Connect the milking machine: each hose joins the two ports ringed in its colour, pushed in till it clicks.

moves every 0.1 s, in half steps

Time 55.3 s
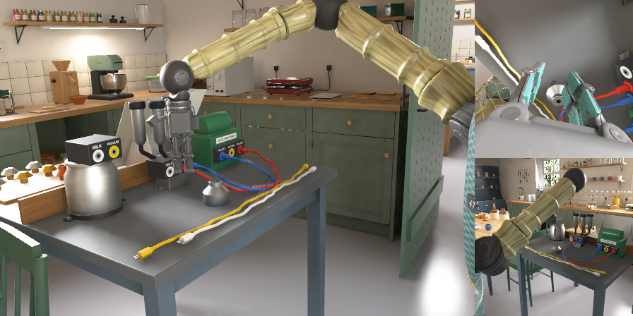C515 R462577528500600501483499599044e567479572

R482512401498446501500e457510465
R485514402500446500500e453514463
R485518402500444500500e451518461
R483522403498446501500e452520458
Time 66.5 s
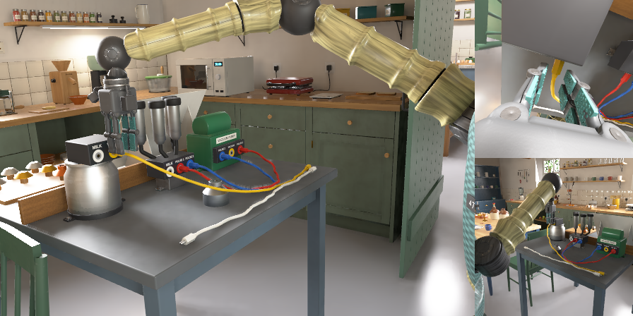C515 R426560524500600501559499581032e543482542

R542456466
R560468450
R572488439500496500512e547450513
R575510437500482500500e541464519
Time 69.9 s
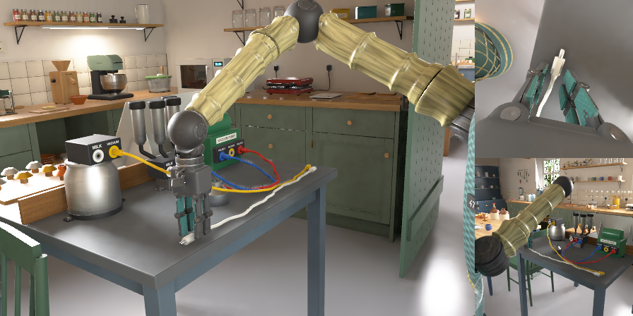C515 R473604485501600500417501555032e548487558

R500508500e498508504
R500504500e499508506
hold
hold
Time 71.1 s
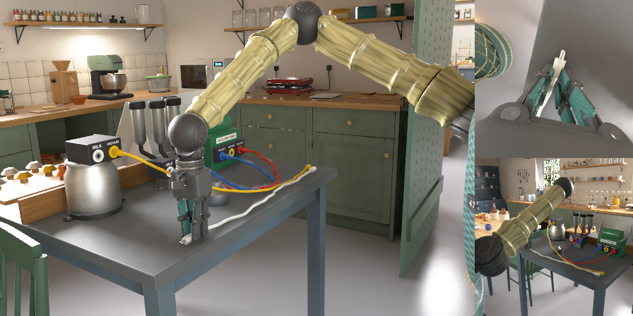C515 R473604485501600500417501555016e548488559

R497450500500506500500
R494436502500512500500e520474503
R485426506500528500500e522470499
R479430508500544500500e517466490
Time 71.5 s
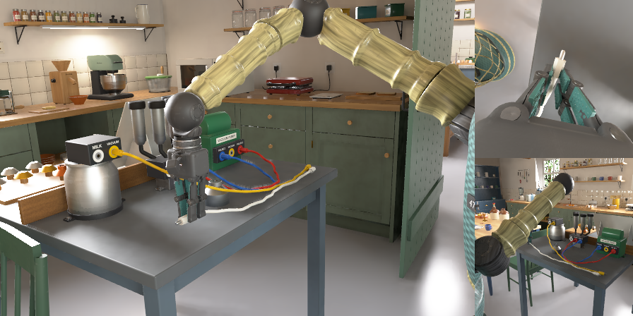C515 R471591485500600499423501564016e552482559

R468438511500554500500e511466482
R460446517502558499500e505472476
R453456520502558499500e500480473
R448462524500560500500e496484471
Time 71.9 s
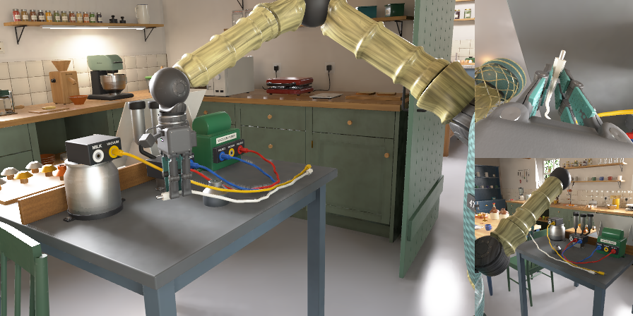C515 R463579489501600500457501590016e554476554

R446466528500562500500e493486470
R446468528501560502500e489488471
R445470530501560502500e487492472
R444474532500560500500e485496469
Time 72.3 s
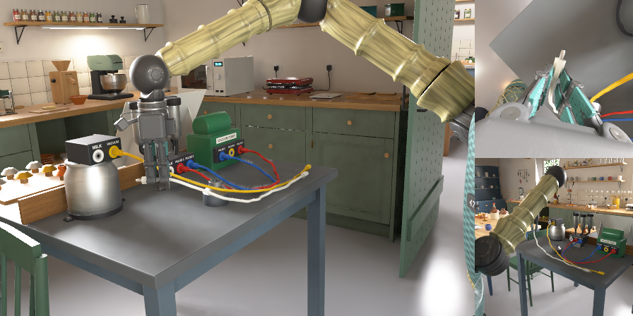C515 R451572495500600500502500600016e552474548

R442476533500560500500e483500467
R444476532501558502500e481504467
R445478533503554500500e479508468
R445478533500548500500
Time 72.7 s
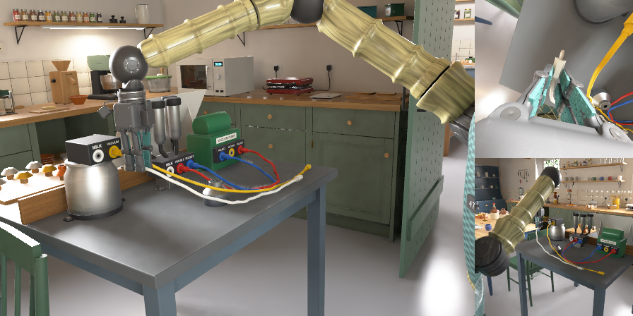C515 R439567502501600500544500590016e548475541

R445482533500534500500
R451486531501518502500
R463494525501508502500
R476496518
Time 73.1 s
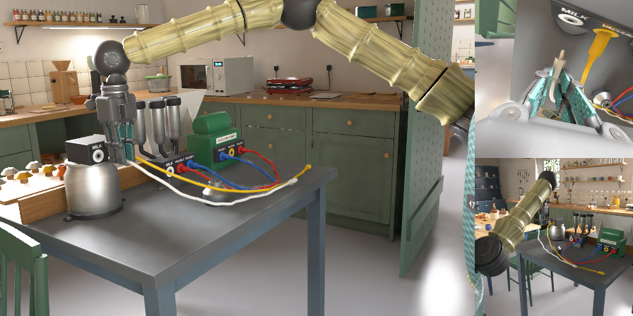C515 R428564509501600500559500581016e542480537

R484500512
R488500507
hold
R500498500
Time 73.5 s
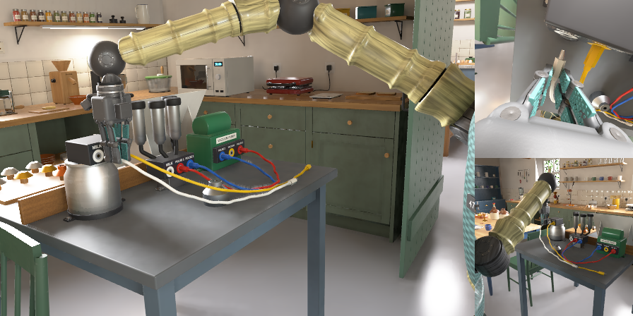C515 R425564511500600500559500581016e541482536

hold
hold
hold
R494496499
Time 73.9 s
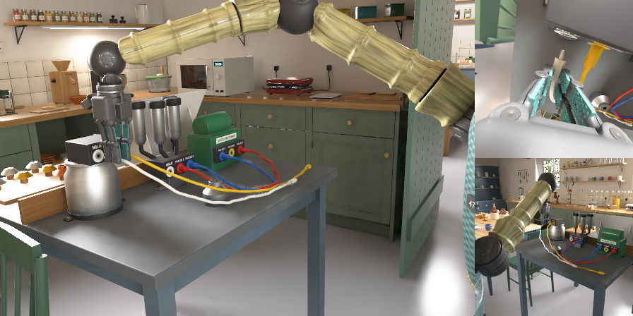C515 R425564511500600500559500581016e541481536

R489494498
R487496502
R488498504
R490498507
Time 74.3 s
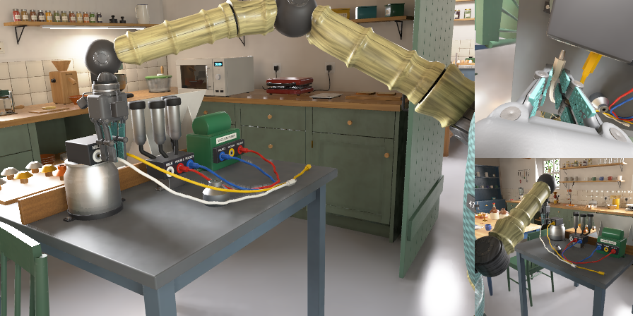C515 R422563512500600500559500581016e539483535

R492500506
R490500507
R488498507
R487498510
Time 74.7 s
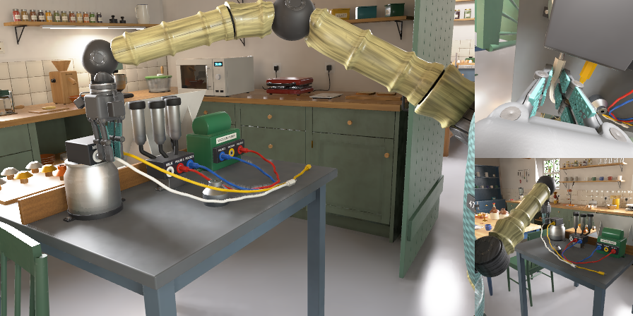C515 R420563513500600500559500581016e538485534

R489500508
hold
R495498504
hold
hold
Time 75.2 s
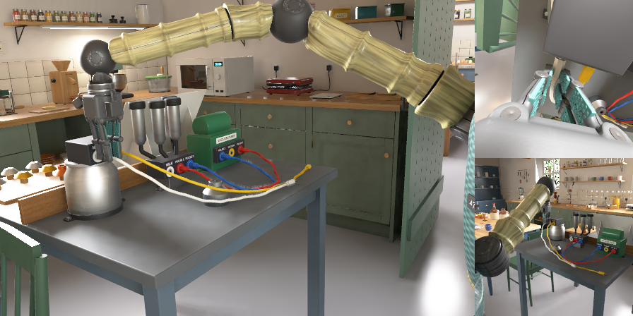C515 R419563514501600499559500581016e536487533

R489498508
R481498514502500503500
R476498518504500505500
R474500519505500506500
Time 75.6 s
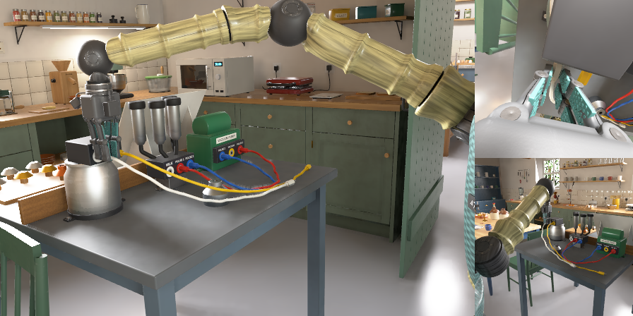C515 R418563515502600500559499581016e535489532

R477498519
R477498517e499504506
R487498510502500506500
R497498502
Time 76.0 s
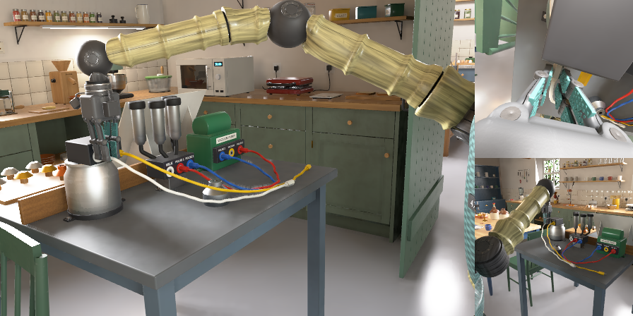C515 R418563515501600500559499581016e535490533

R503498500501500504500
R504498499
hold
R502496496
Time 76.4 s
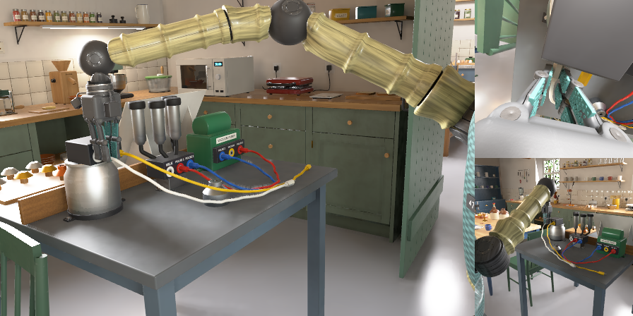C515 R418563515500600500559500581016e536488534

hold
hold
R502496499500500500516
R500496500
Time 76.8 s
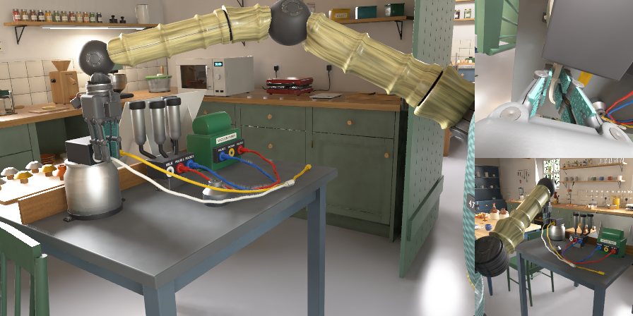C515 R418563515500600500559500581024e536488534

hold
hold
hold
R501500502
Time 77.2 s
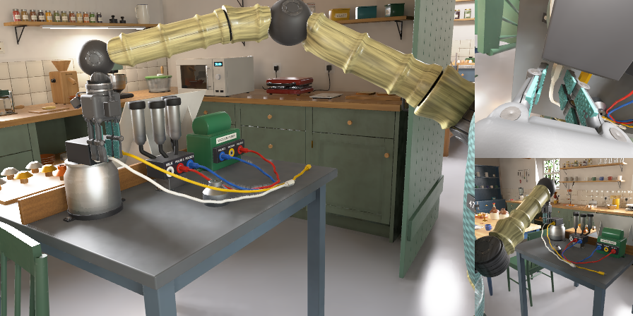C515 R418563515500600500559500581032e536488533

hold
hold
hold
R506486498
R513472498
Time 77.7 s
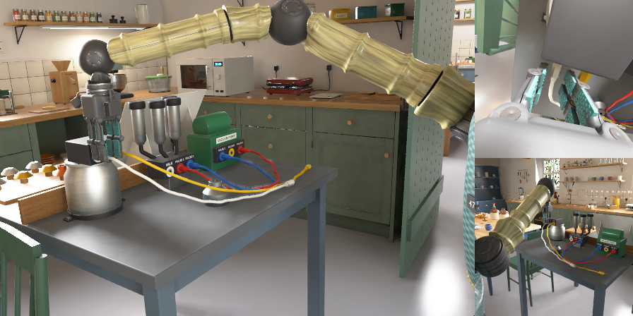C515 R418562515500600500559500581032e536487534

R534460502
R554458510
R579466526500504500500e566440556
R597482540500508500512e581440572
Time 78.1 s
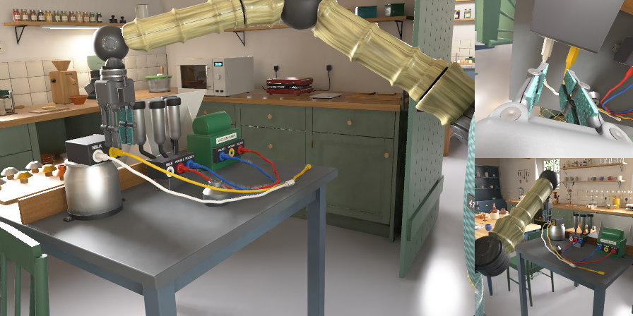C515 R429555518499600500560500580032e546477541

R610498551499516498500e590444578
R613508556499522498500e592450574
R614512557500528497500e593456568
R613514558500532497500
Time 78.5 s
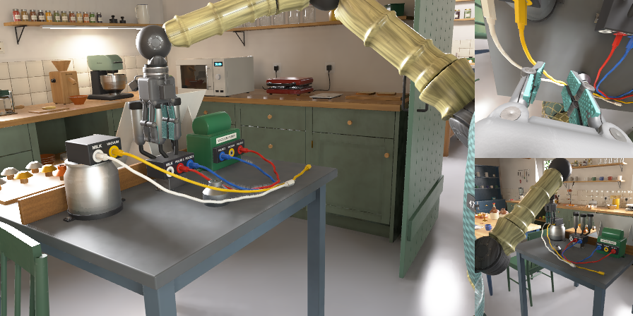C515 R453556530499600500572500570044e566465557

R611514560499536498500
R611514560499536498500e594470550
R611514560500536497500e593476548
R610516561500536497500e592478541
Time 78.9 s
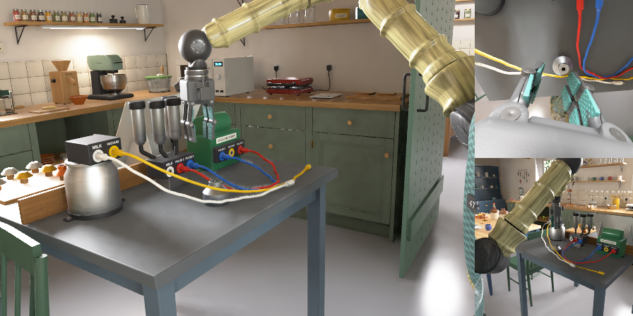C515 R477559543499600500588501548044e587458569

R605520562500536497500e591480535
R605522564500536497500e588484532
R601526570500536497500e587488530
R595528572500534497500e581490525
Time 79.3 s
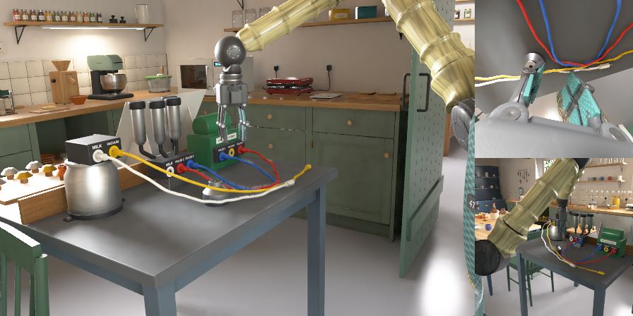C515 R499564557499600499597501524044e607455577

R579528563502530499500e564494520
R561524552502524499500e545488504
R552522546500522497500e518456454
R560528555500526497500e496426404
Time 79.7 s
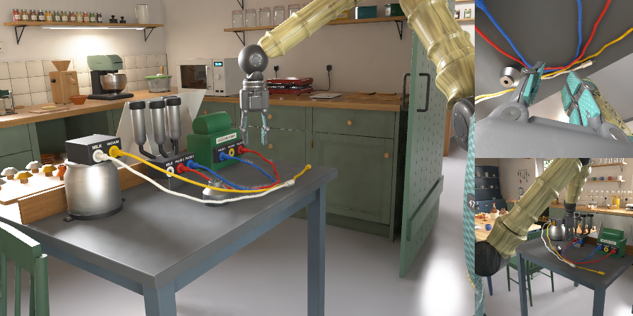C515 R514570570500600499600500504044e618451576

R574532570502532499500e490428396
R583536578502534499500e489450418
R585540584502536499500e479464431
R585544584502534499500e462472436
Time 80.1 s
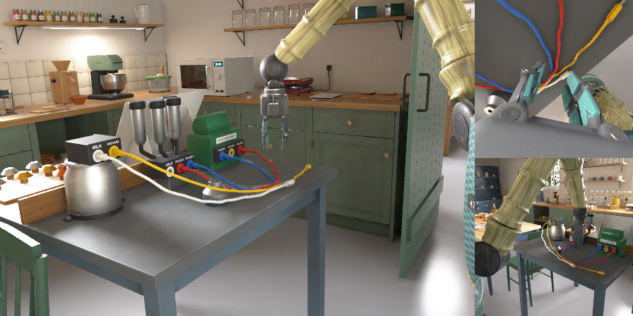C515 R532578587500600499598500479044e616439558

R585540581502530499500e452482446
R583538575502526499500e450496462
R579542573502520499500e453508483
R566544566502512499500e466514505
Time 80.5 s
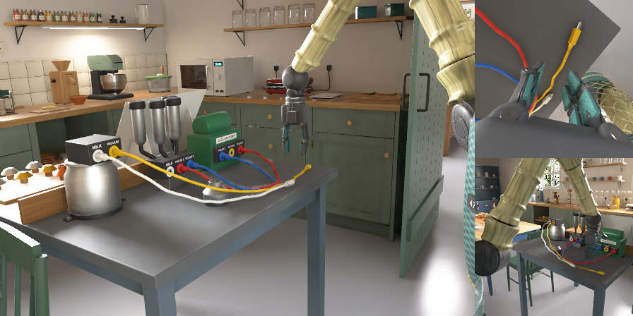C515 R549587604499600499592500460044e607438551

R552540551502506499500e487518527
R537534533
R520528517
R508522507
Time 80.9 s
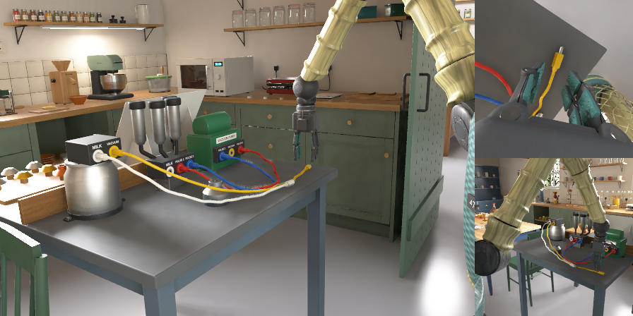C515 R558595612500600499591500458044e606441557

R503514500
R502508499
hold
hold
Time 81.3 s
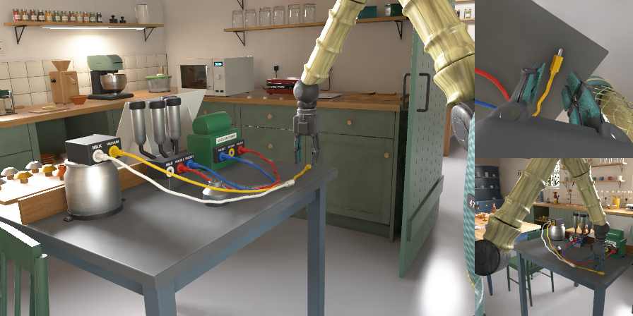C515 R558597613500600500591500458044e605442558

hold
hold
R499506498500502500488
R499516498500504500500
R497524500
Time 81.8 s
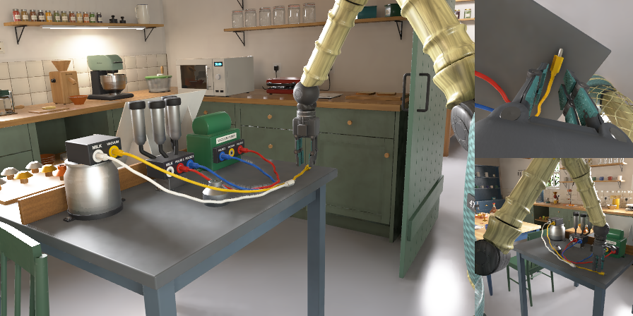C515 R558599612500600500590500456032e603443559

R497528500500502500500
R500522500
R502514499
R502506499
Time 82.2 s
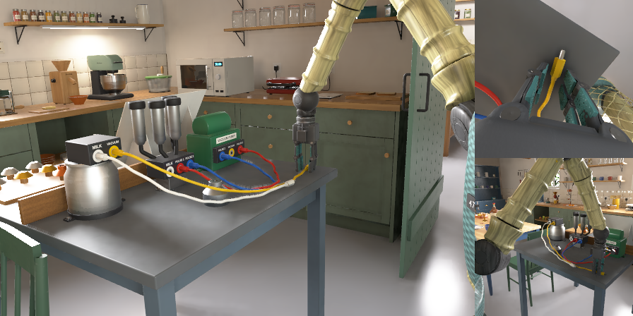C515 R558604613500600500590500456032e601446561

hold
hold
R499500498500500500468
hold
hold
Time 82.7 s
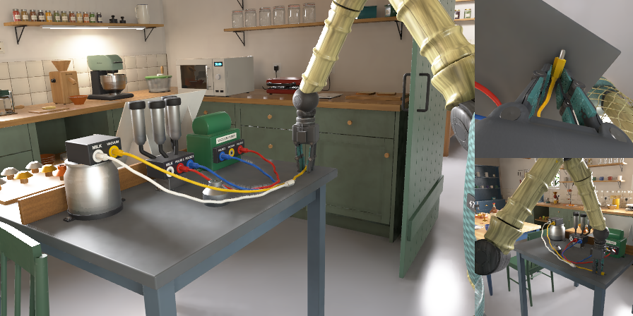C515 R558604613500600500590500456017e600446561

hold
R502498499
hold
hold
hold
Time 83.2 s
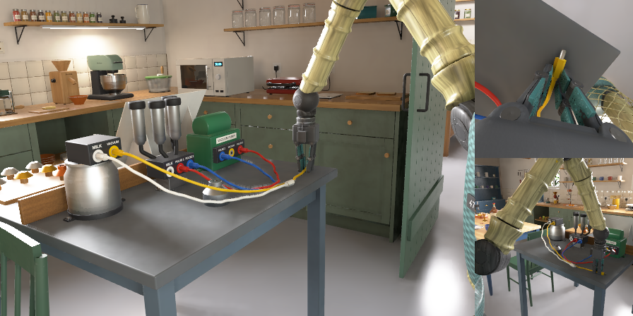C515 R558604613500600500590500456016e600446561

R497486500
R493472500
R481458504500494500500
R466452505500486500500e513488488
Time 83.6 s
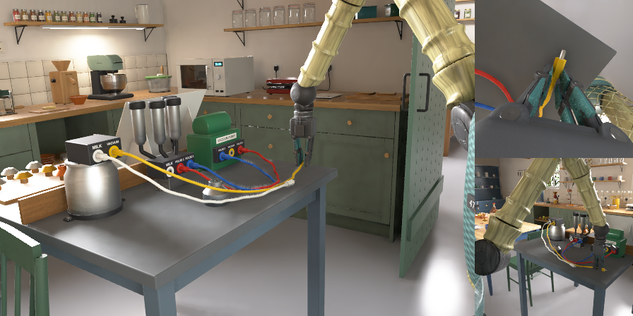C515 R555598613500600500591500459016e602444559

R456456508500472500500e514494499
R450462510500456500500e516500511
R446470510500446500500e517508523
R443474510500442500500e504510519
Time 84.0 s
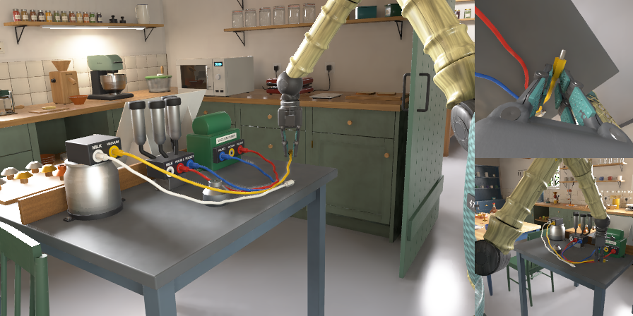C515 R543590615501600500600499492016e605444561

R443476510501440502500e492510513
R441478511501440502500e498514521
R441482511500440500500
R442486513500440500500
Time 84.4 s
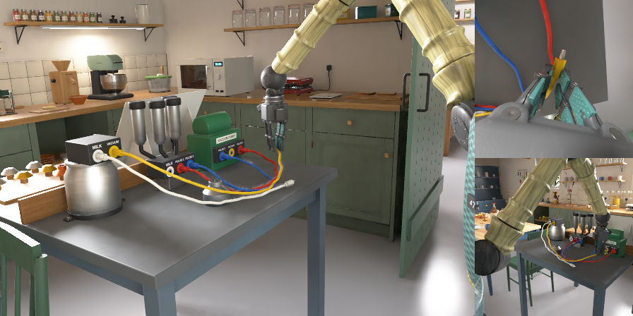C515 R531586618501600500593499537016e604447565

R440490512500440503500
R438492514500442503500
R442500516501446502500
R447510516501454502500
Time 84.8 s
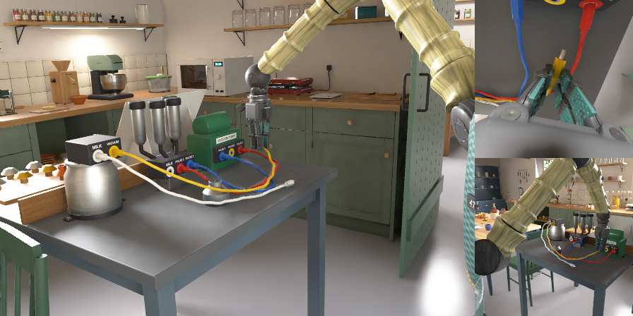C515 R518585621501600500569500572016e603455574

R453522517501468502500
R462528516500480500500e479540533
R474528512500490500500e483532525
R484522509
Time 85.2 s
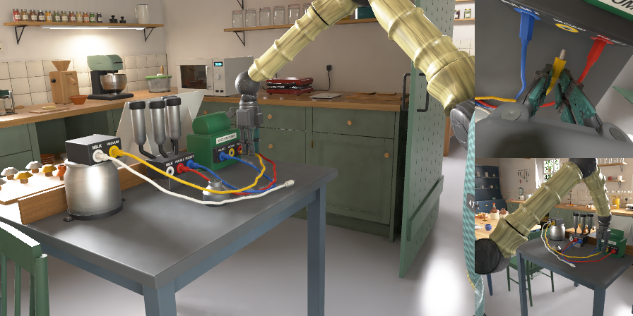C515 R510591625501600500559500581016e598463581

R491514504
R496506501
R496502498501500502500
R499500498
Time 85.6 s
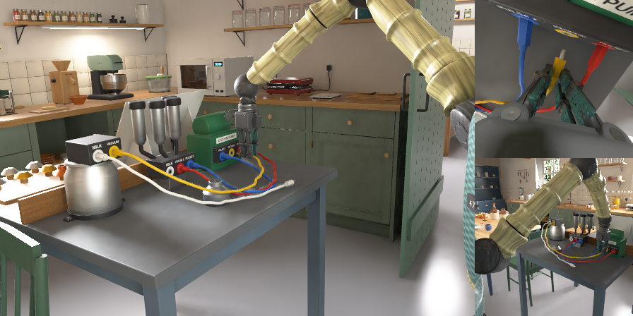C515 R509593625500600500559500581016e597465582

hold
R503498500
hold
R502498499
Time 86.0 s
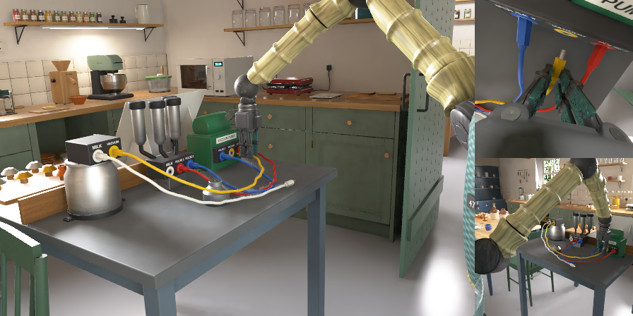C515 R509593625500600500559500581016e597465582

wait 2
R493496498
R488494497
R486496501
R488496504
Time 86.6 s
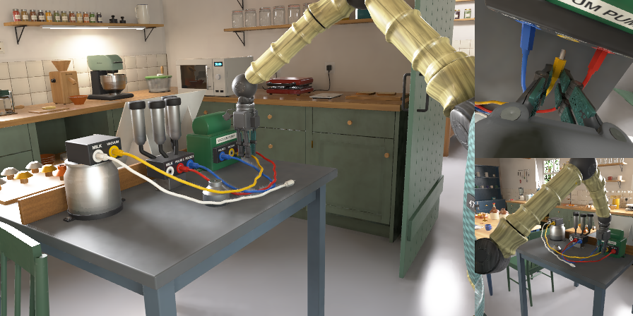C515 R507593625500600500559500581016e595465582

R489498506
R492498506
R490498507
R488498507
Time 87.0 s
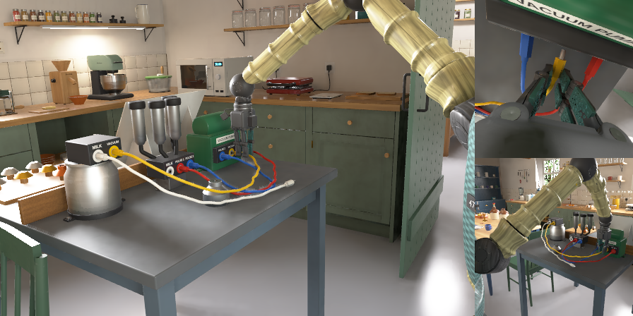C515 R505592627500600500559500581016e594467582

R488500507
R489500508
R490498507
R492498503
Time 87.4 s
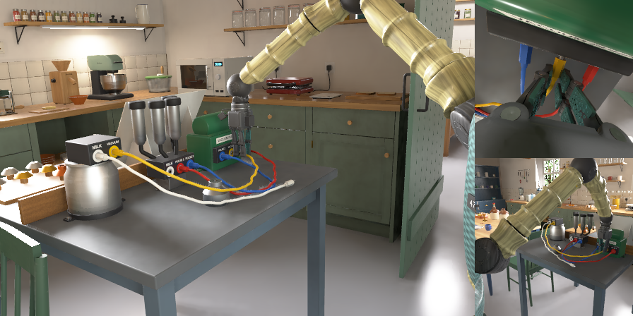C515 R503592628501600500559500581016e592468583

hold
hold
R489498506
R481498511502498503500
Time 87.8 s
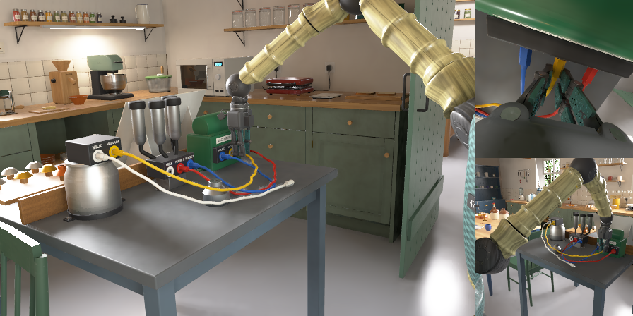C515 R502592629501600499559500580016e591469583

R475498516
R471498519505500506500
R476498515
R480498513
